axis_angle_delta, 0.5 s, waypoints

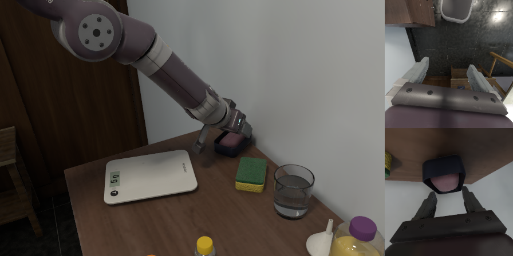R 318 -707 52, 51 -52 -68, 72 69 1, 62. L 413 -33 289, 0 0 -100, 0 100 0, 94. Camera -402 -450 509, 84 -17 -51, -23 -97 -6

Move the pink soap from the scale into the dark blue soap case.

right position: -1.0 0.2 2.3; rotation: 0.68 0.72 0.11 2.1
left position: 0.0 0.0 0.0
